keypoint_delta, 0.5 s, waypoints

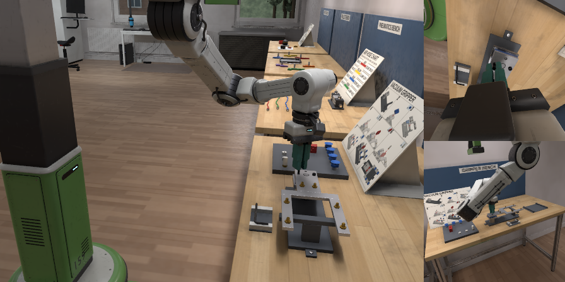R 250 419 924, 0 100 0, 94 1 34, 9. Base. Camera 528, 1 36 93, 100 -2 0

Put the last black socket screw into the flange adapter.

R500507500509499503492499497 B500500500
